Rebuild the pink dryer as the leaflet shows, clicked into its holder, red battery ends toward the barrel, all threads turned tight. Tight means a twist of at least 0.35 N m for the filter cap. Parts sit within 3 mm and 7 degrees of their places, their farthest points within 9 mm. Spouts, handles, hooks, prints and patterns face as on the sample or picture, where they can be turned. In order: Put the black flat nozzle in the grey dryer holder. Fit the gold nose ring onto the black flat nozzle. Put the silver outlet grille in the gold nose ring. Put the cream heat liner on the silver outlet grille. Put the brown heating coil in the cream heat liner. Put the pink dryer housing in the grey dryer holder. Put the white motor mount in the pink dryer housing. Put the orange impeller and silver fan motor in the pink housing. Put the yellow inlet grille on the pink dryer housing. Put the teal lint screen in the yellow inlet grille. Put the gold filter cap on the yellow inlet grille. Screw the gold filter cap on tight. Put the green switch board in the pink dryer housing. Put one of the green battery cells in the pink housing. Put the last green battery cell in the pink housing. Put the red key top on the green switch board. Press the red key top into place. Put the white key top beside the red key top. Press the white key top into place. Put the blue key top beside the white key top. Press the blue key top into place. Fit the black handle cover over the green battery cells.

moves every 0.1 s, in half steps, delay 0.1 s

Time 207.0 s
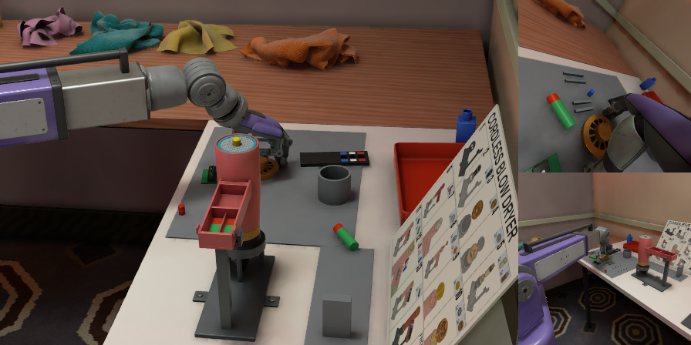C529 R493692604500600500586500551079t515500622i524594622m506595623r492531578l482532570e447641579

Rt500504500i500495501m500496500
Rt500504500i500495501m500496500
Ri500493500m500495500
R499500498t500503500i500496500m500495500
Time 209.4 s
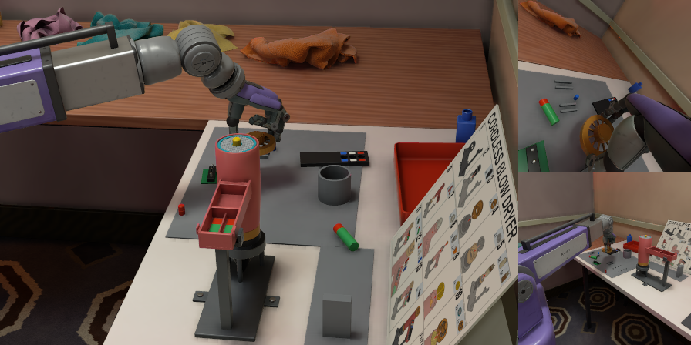C529 R492670593500600500585500553062t515508623i524585623m506585623r492528564l483531557e445621567

R491422417500494500500
R491426413498494501500
R490428411498494501500
R491428410
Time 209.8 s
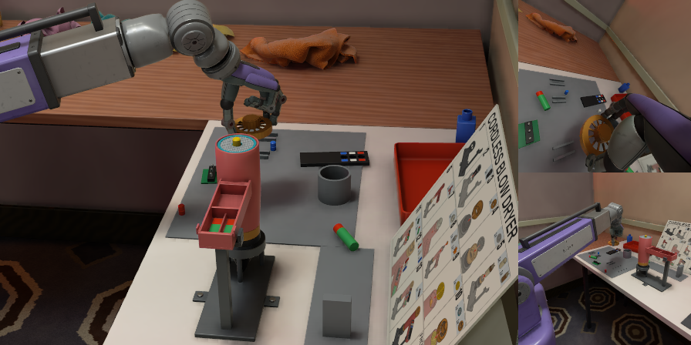C529 R490655577500600500583500556062t515508623i524585623m506585623r492528564l483531557e445609553

R491430410500496500500
R492434407500494500500
R492436405500494500500
R491440403499494503500
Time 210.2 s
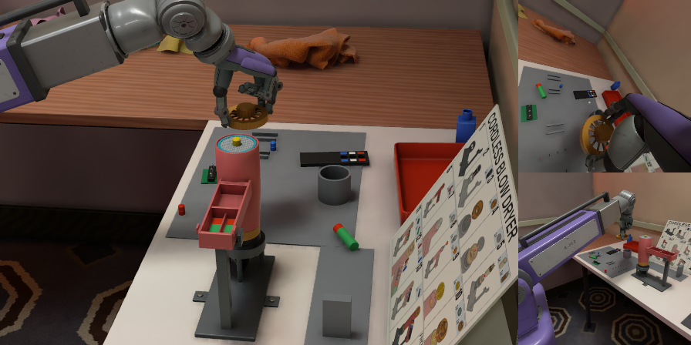C529 R489643561501600500581499559062t515508623i524585623m506585623r492528564l483531557e444601541

R489442400499494503500
R489450400500494500500
R490458401500494500500
R491472410498494501500
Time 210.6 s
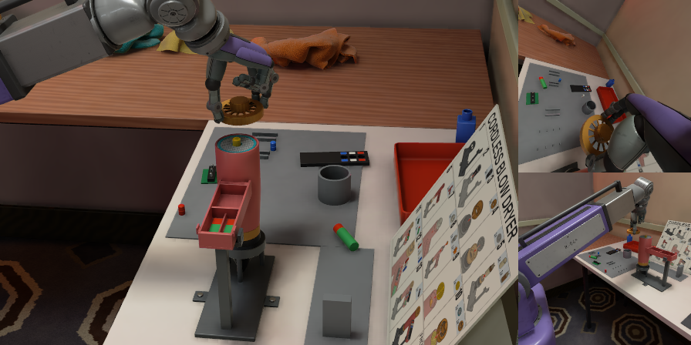C529 R487632542500600501578500562062t515508623i524585623m506585623r492528564l483531557e445591524

R492490422498494501500
R493508442
R495520467
R497520485
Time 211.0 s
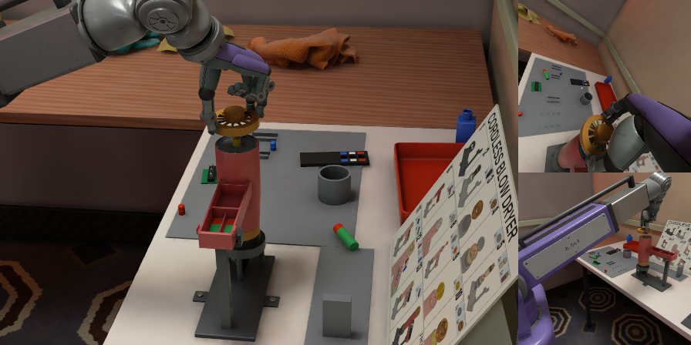C529 R486630525500600500576500565062t515508623i524585623m506585623r492528564l483531557e445590510

R498510497500500500500
hold
R497498499
hold
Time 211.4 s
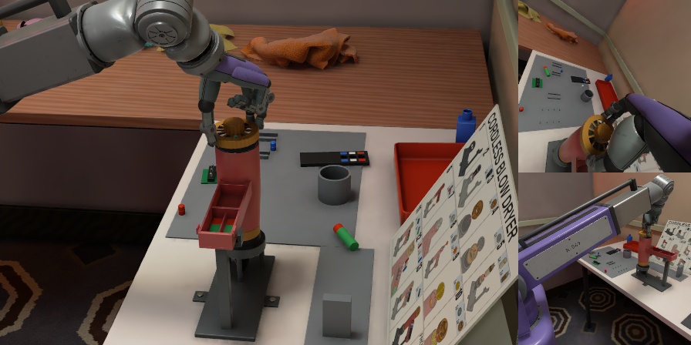C529 R486632525500600500576500565062t515508623i524585623m506585623r492528564l483531557e445591510

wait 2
R500500500
R503504501498500501500
R503508501
R503510501
R500510500
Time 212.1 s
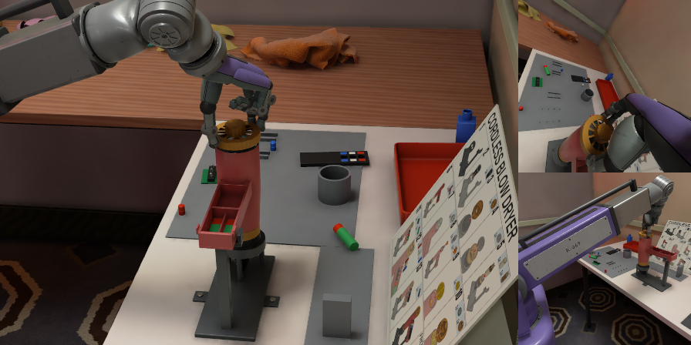C529 R487634525499600499576501565062t515508623i524585623m506585623r492528564l483531557e446592510

R499510498
R497510499502500499500
hold
hold
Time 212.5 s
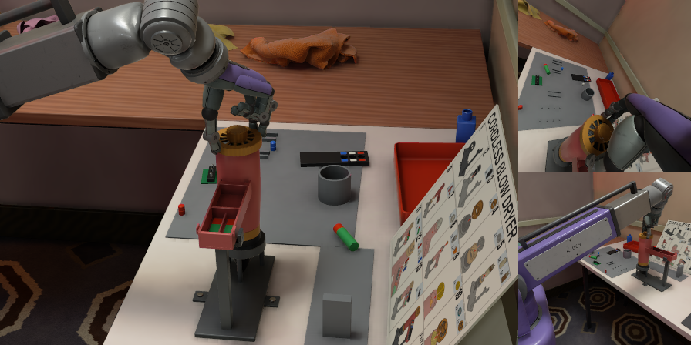C529 R487636525499600500576501565062t515508623i524585623m506585623r492528564l483531557e445594510

R499498498
R499498498501500497500
hold
hold
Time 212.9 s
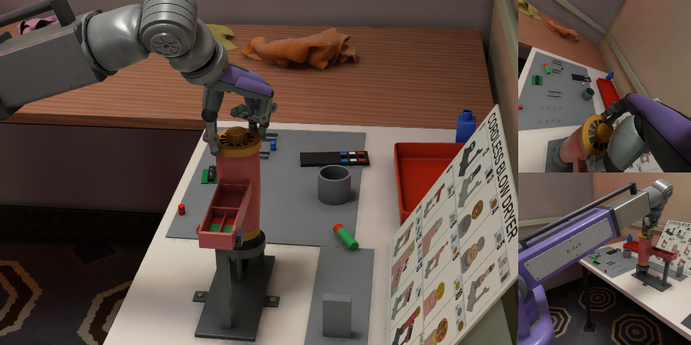C529 R487636525500600500576501565062t515508623i524585623m506585623r492528564l483531557e445594510

R499500498502544499500t503545485i497473497m500476495
R499500498502590499500
R497500499501614497500
R499500498501618497500
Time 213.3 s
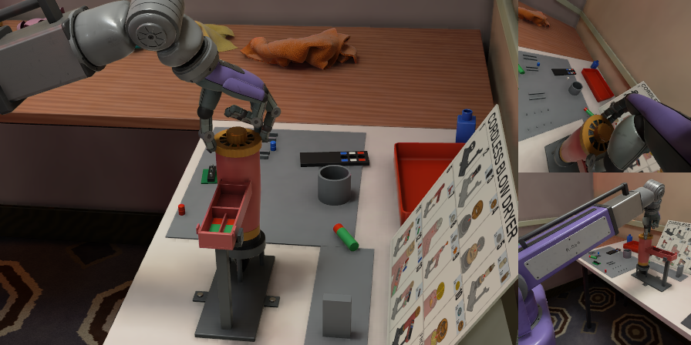C529 R487636525499600500595501532062t515508623i524585623m506585623r492528564l483531557e441595515

R499500498499618498500
R500500500499618498500
R500500500498618497500
R501500497498618497500
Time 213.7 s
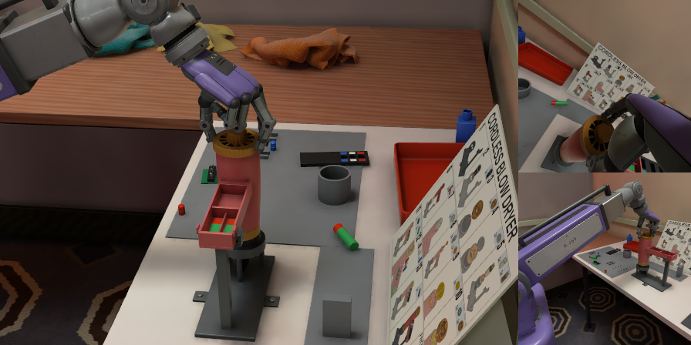C529 R487636525499600501584501446062t514508623i524585623m506585623r492528564l483531557e438595537

R501498497499618498500
R502498499497618499500
R502500499498618501500
R501498497498612501500
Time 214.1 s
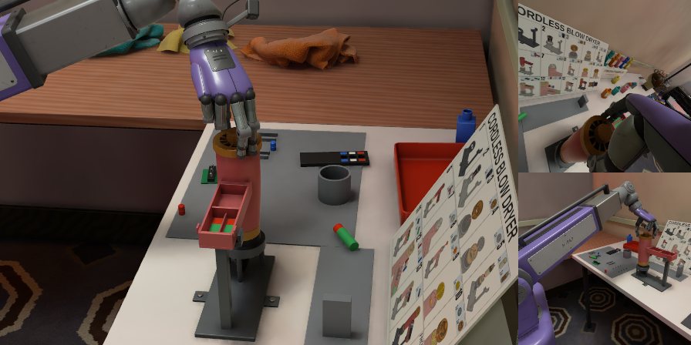C529 R487637525500600501529501404062t513509623i524585623m506585623r492528564l483531557e448594547

R501498497498574501500
hold
R501498497498508501500
Rt508544485i498472497
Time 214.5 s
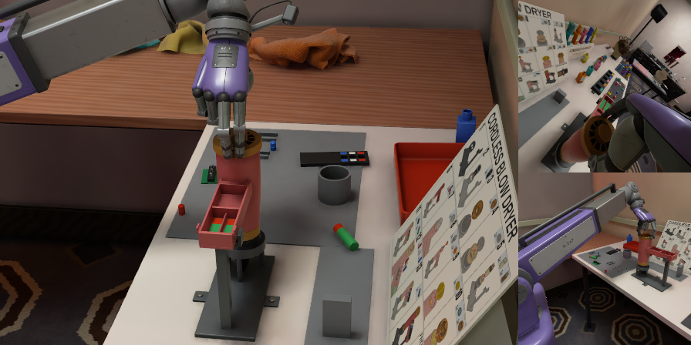C529 R487637525500600501487501401062t511509623i524585623m506586623r492528564l483531557e462594551

hold
R499498498500500500500
Rt509544485i497472497
hold
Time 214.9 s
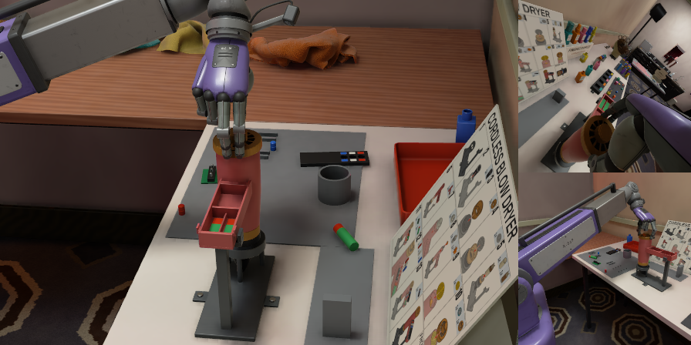C529 R487637525500600501486501401062t512509623i524585623m506586623r492528564l483531557e463594551

hold
Rt504528494i499483499m500484497r500500499
R502498496497498499500t500505500i500497500m500497500r500500499
Rt499500500i501500500m500501500r499500500
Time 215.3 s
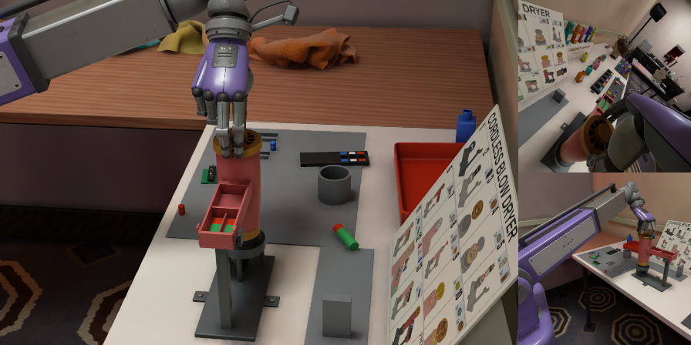C529 R487637525500600501487501401063t514508623i523586623m505586623r492528564l483531557e463594551

R499498496500490500500t499499500i500501500r499500500
R499500496500458500500m501501500r500500499
R498500497500424500500t501500500i500501500m501501500r500500499
R496498498500402500500t500498500i500504500m501504500
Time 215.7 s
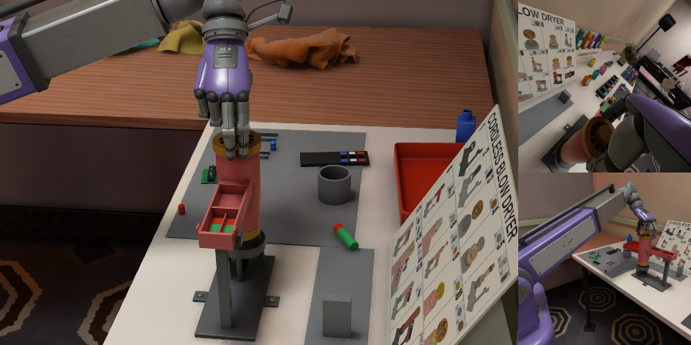C529 R487637525500600500513500401068t513505623i523588623m506588623r492528564l483531557e456594550

R496498498500396500500t501494499i500506499m500507500r500501505l500500502
R496498498500394500500t501494499r500501506l500499506
R497498499499394498500t502497499m500502499l500500507
R497498499501392497500t501501500r499502509l500501507
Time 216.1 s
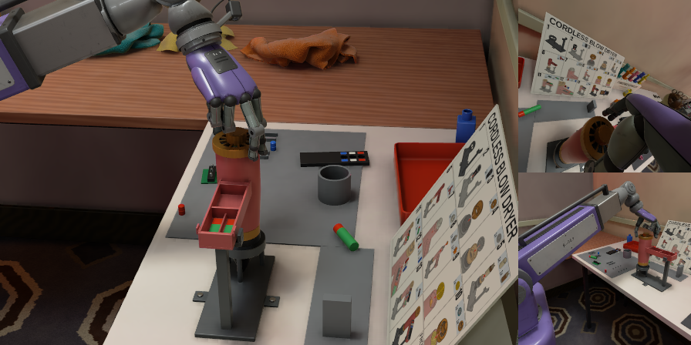C529 R487637525499600500568501427079t514500622i523593622m506594623r492529569l483530560e444595543

R497498499502394499500r499501503l500501505
R498498497502394499500i500499500r499501503l500500502
R498496497502394499500r500501503l500501506
R498496497502392499500r500501503l500500504
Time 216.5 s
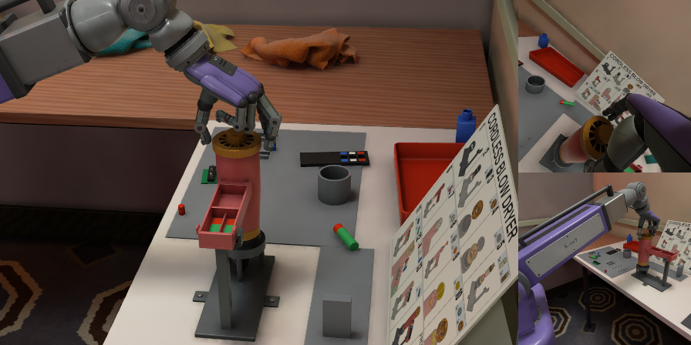C529 R487637525499600499600501491077t515501622i523593622m506593623r491530574l482531566e436595529

R499498498502392499500r500501503
R499498498504392499500l500501502
R499498498504398499500
R498496497502432499500
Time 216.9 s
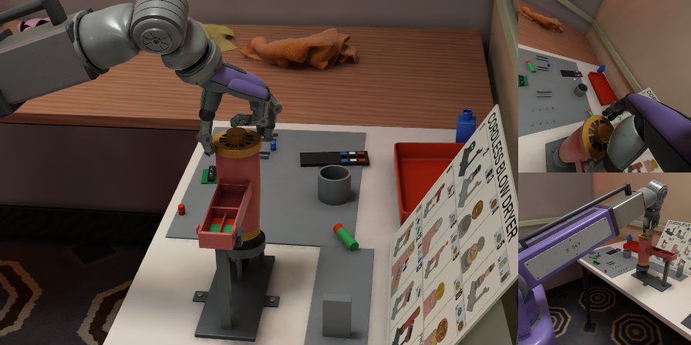C529 R487637525500600499581501559076t515502622i523592622m506593623r491531578l482532570e442595513

hold
hold
hold
hold
hold
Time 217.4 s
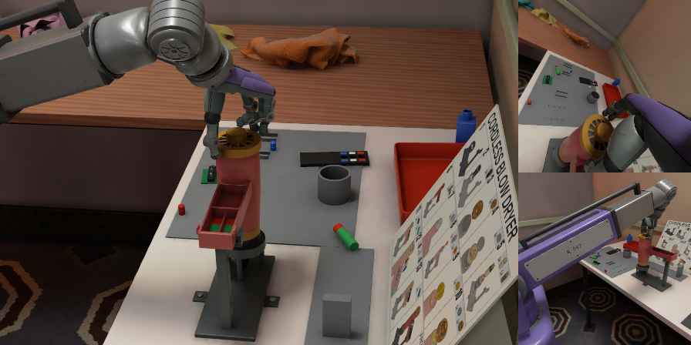C529 R487637525500600500567500575076t515502622i523592622m506593623r491532578l482532570e448594508

hold
R497500499
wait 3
R497498499t500503500i500491501m500496500
Rt500505500i500490501m500494500
Ri500491501
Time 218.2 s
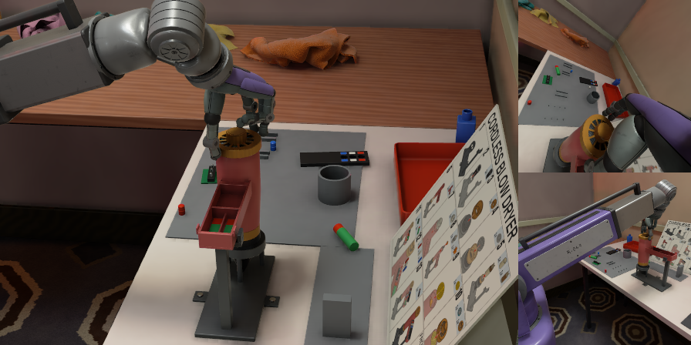C529 R487637525500600500567500575075t515502622i523591622m506593623r491532578l482532570e448595508

Rt500504500i500498500m500495500
Rt500499500m500495500
Rt500498500m500495500
Rt500507500i500493501m500496500
Rt502526497i499485500m500488498r500499496l501500498
Rt503542491i498476499m500479496l501499496
Rt504545488i498474498m499476495r500499496l502499496
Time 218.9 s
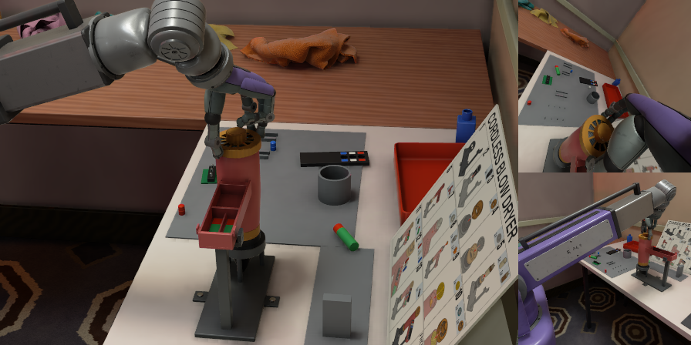C529 R487637525500600500567500575064t515507622i524586623m506585623r491532578l482532570e448595508

Rt504545487i498472497m499475494r500499496l502499496
Rr500499496l502500496
R497498499r500499496l501499496
Rt504545486r500499496l501499496
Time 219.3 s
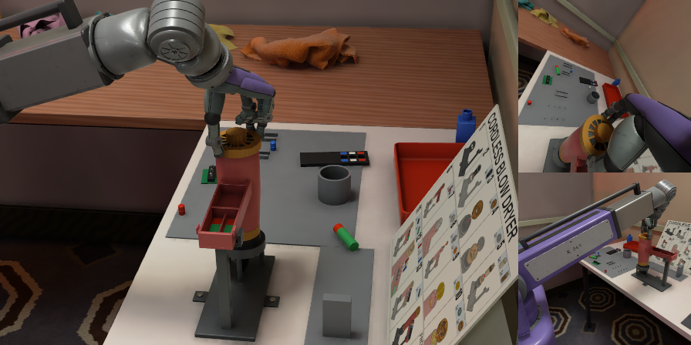C529 R487637525500600500567500575062t515508623i524586623m505584623r492530573l484531563e448595508

Rr500499496l500499496
hold
R497498499502506499500r500499496
R497498499502540499500
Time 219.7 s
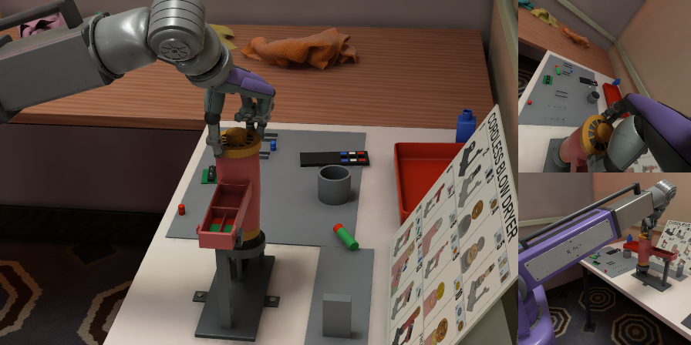C529 R487637525500600499567500575062t515508623i524586623m505584623r492529569l484530559e448595508

R497498499500578500500r500500496l500501499
R497500499500602500500
R497500499501608497500
R497498499501610497500r500500497l500501500
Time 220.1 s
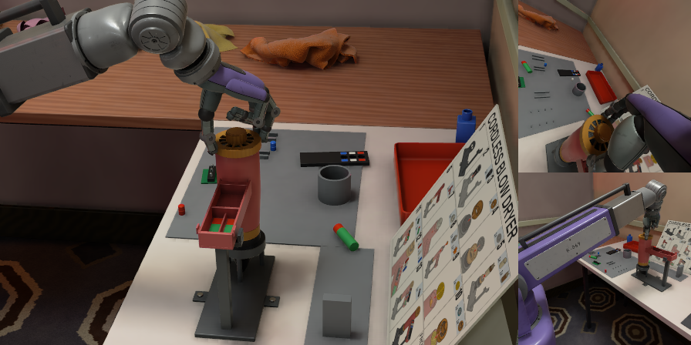C529 R487637525499600500592501540061t514508623i524585623m506584623r492529566l483530557e440595516

R498498501499608498500
R500500500499608498500
R500500500499608498500
R500498500499610498500
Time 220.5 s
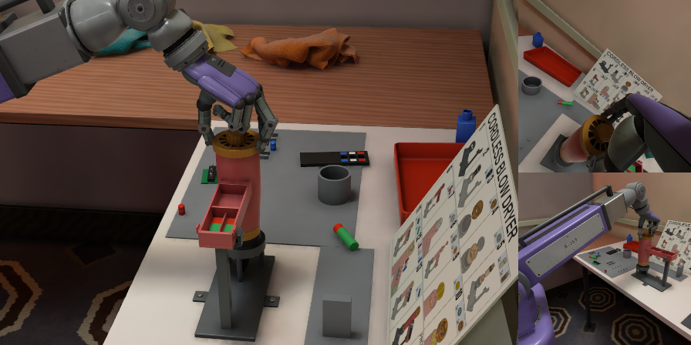C529 R487637525499600501591501459061t514508623i524585623m505584623r492529565l483531557e437595536

R500498500497610499500
R500498500497608499500
R500498500497608499500
R502498499497608499500
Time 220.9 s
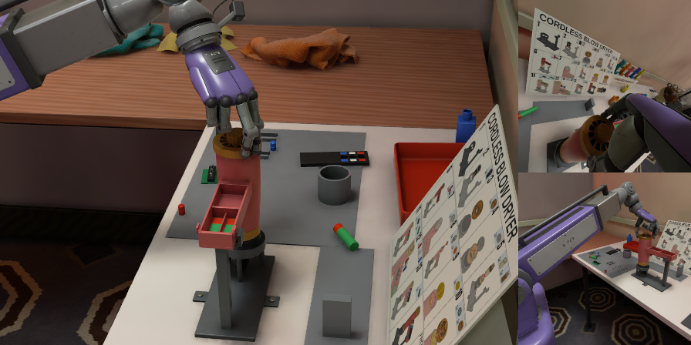C529 R486637525500600501540501408061t513508623i524585623m505584623r492529565l483531557e450595548

R502498499498602501500
R502498499498566501500t508545486i497472497r500500498
R502498499498528501500
hold
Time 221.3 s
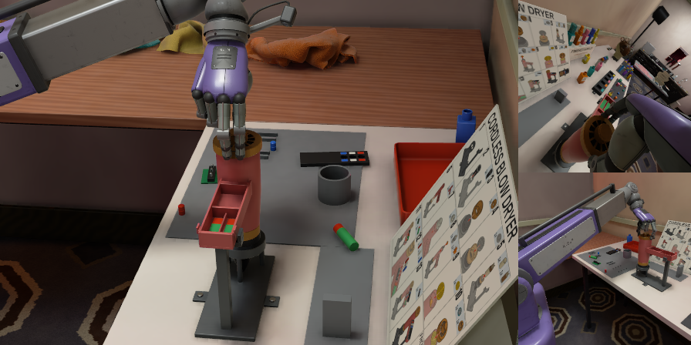C529 R486637525500600500485500401061t512508623i523585623m505585623r492529564l483531557e463594551

hold
R499498498500500500500
hold
hold
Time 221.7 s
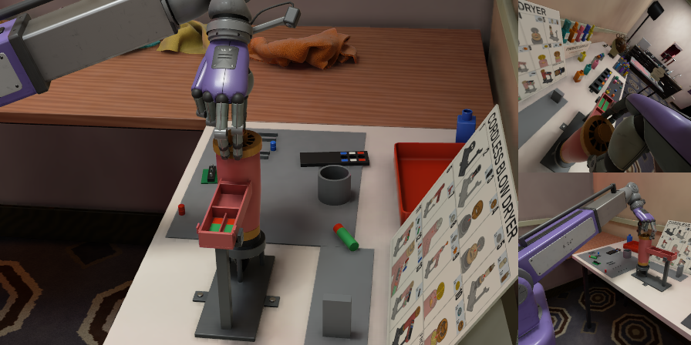C529 R486637525500600501484501401062t513508623i523585623m505584623r492529564l483531557e463594551

hold
Rt507540489i498476498m501479495
R502498499t503517498i499490500m501491499r500500499
Rt500499500i500501500m500501500r500500501l501500500
R502498499498492501500r499500500l500500499
R502498499498458501500t500499500r500500499l499500500
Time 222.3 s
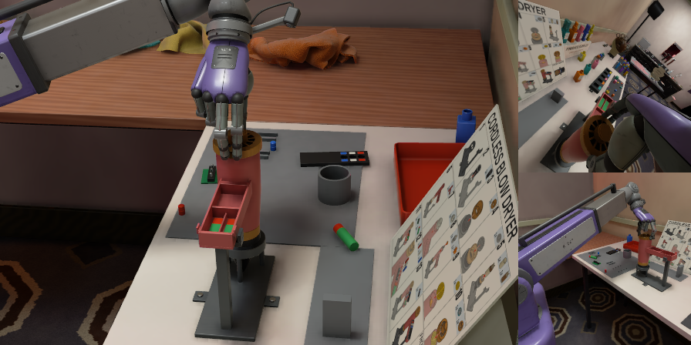C529 R486637525500600501484501401065t513507623i523587623m505586623r492529565l483531556e463594551

R501498497500422500500i500500501m500500499r500500499l500500501
R498498497500400500500t501499500i500502500m500501500l500500501
R496498498499394498500t501495499i500505499m500505500r500500503l501500503
R497498499501392497500t501493499i501507499m501509500l500500504
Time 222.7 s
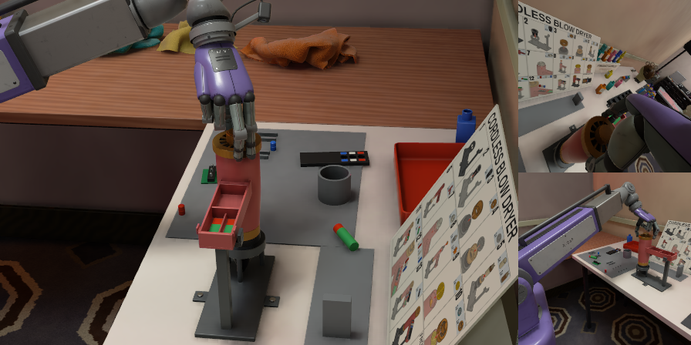C529 R487637525499600500536501407069t514504623i523589623m505588623r492529564l482531557e452595549

R497498499502392499500t501495499i501504499m501506500r499501509l500500507
R497498499502392499500t501499500i501501500m501502500r499501506l500501509
R496498498502392499500t501502500i500499500m501499500l500500506
R498498497501392497500r500501503
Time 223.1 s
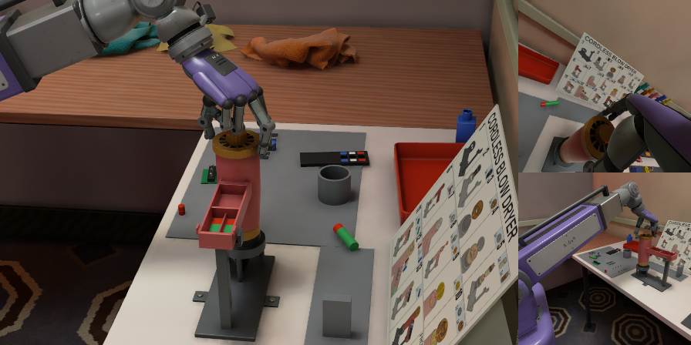C529 R487637525499600500593501463078t515500622i524593622m506594623r491530573l482531565e436596533

R498498497502392499500r500501503l500501502
R499498498502392499500t500501500r500501503l500501502
R499498498504390499500r500501503l500501502
R499498498504392499500l500501502
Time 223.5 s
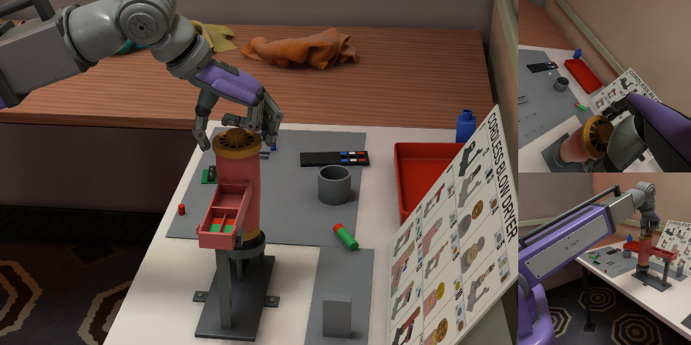C529 R487637525500600499597501526076t515502622i524593622m506594623r491531576l482532567e437596521

R499498498503398501500l500500503
R499498498502432499500l500500503
R499498498503470501500l500500501
Rl500500501
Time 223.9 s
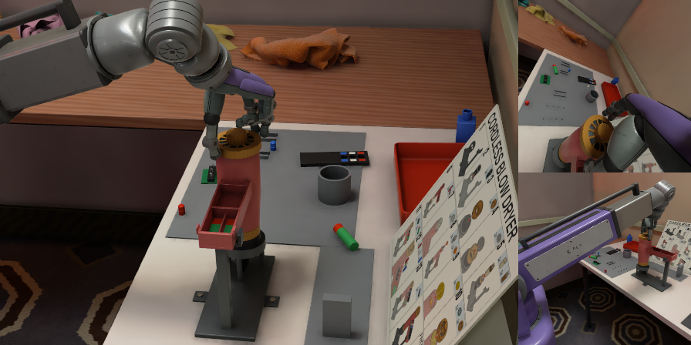C529 R487637525501600500567500575076t515502622i524593622m506594623r492531578l482532570e448595508

hold
hold
Rt500503500i500491501m500496500
Rt500505500i500489501m500495500
Ri500490501m500495500
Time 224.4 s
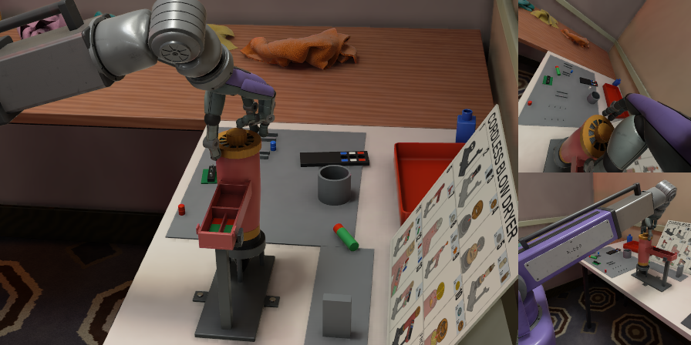C529 R487637525500600500566500575072t515503622i524589623m506592623r492531578l482532570e448595508

Rt500504500i500498500m500495500
Rt500499500m500495500
Rm500495500
Rm500499500
